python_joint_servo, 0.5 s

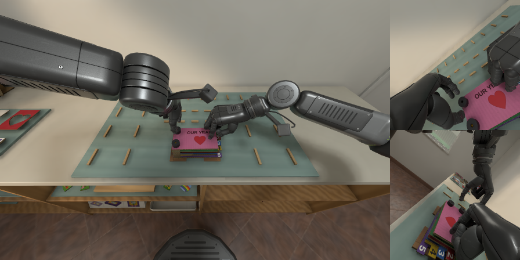R joints 101 51 -86 107 129 -48 -49, 463 -56 76, -1 35 -94, -1 94 35, 0, tips 21 44 80, 17 50 125, 6 43 74, -10 40 66, -22 39 60. L joints 148 26 -119 120 83 -65 95, 480 63 117, 0 0 -100, -100 -1 0, 34, tips 15 -22 125, 24 -72 125, 6 -71 125, -10 -40 66, -21 -39 59. Torso joints 147. Base. Head 0 36. Camera 190 0 419, 66 0 -75, 0 -100 0
right.servo_j([1.760, 0.883, -1.500, 1.874, 2.253, -0.832, -0.846])
right.gripper.move(0.000)
right.move_thumb(0.021, 0.044, 0.080)
right.move_index(0.017, 0.050, 0.125)
right.move_middle(0.006, 0.043, 0.074)
right.move_ring(-0.010, 0.040, 0.066)
right.move_little(-0.022, 0.039, 0.060)
left.servo_j([2.576, 0.445, -2.082, 2.098, 1.447, -1.127, 1.653])
left.gripper.move(0.034)
left.move_thumb(0.015, -0.022, 0.125)
left.move_index(0.024, -0.072, 0.125)
left.move_middle(0.006, -0.071, 0.125)
left.move_ring(-0.010, -0.040, 0.066)
left.move_little(-0.021, -0.039, 0.059)
torso.move(0.147)
base.move(0.000, 0.000, 0.000)
head.move(0.002, 0.629)

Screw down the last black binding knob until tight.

right.servo_j([1.754, 0.881, -1.507, 1.873, 2.245, -0.829, -0.849])
right.move_index(0.016, 0.054, 0.126)
right.move_middle(0.006, 0.043, 0.075)
left.servo_j([2.549, 0.205, -2.102, 1.901, 1.658, -1.431, 2.174])
left.move_index(0.024, -0.071, 0.126)
left.move_middle(0.006, -0.071, 0.126)
left.move_ring(-0.010, -0.041, 0.066)
